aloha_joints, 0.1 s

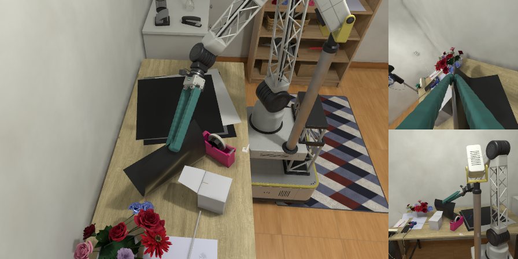R joints -23 0 138 95 41 92, 560 506 246, 25 82 -51, 63 -54 -56, 1. Torso joints 211. Camera 415 1228 1206, 5 -65 -76, -100 -7 0
[-0.405, -0.008, 2.401, 1.665, 0.723, 1.606, 0.01, 0.211]

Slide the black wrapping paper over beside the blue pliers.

[-0.405, -0.009, 2.401, 1.664, 0.723, 1.607, 0.00, 0.211]
